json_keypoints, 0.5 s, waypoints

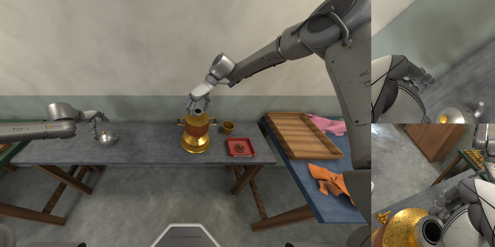R 638 -64 254, 0 0 -100, -42 91 0, 62, tips 12 12 134, 25 90 136, 7 90 135, -11 91 132. L 637 484 131, 0 0 -100, -100 3 0, 104, tips 9 10 133, 25 -111 135, 7 -113 135, -12 -113 132. Base. Head 0 46. Camera 137 2 683, 69 0 -72, 0 -100 0
{"right": {"points": [637.9, -63.3, 374.0, 655.0, -101.2, 254.2, 620.7, -26.6, 253.9], "thumb": [12.3, 11.8, 133.7], "index": [24.9, 89.8, 135.6], "middle": [6.7, 90.4, 135.2], "ring": [-11.3, 90.7, 131.6]}, "left": {"points": [637.1, 484.1, 250.5, 575.3, 485.5, 130.5, 699.0, 482.1, 130.6], "thumb": [8.8, 9.8, 133.1], "index": [25.3, -110.8, 135.4], "middle": [6.5, -112.6, 135.4], "ring": [-11.6, -113.3, 131.5]}, "base": [0.0, 0.0, 0.000], "head": [0.000, 0.800]}

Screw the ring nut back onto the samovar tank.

{"right": {"points": [638.0, -62.6, 373.6, 653.1, -96.0, 253.7, 622.9, -30.3, 253.4], "thumb": [13.2, 16.3, 133.7], "index": [24.9, 84.8, 135.6], "middle": [6.7, 85.2, 135.2], "ring": [-11.3, 85.7, 131.6]}, "left": {"points": [636.9, 484.0, 250.8, 575.1, 485.5, 130.8, 698.8, 482.2, 130.8], "thumb": [8.6, 9.1, 133.2], "index": [25.3, -112.2, 135.8], "middle": [6.4, -112.9, 135.8], "ring": [-11.5, -113.5, 131.5]}}
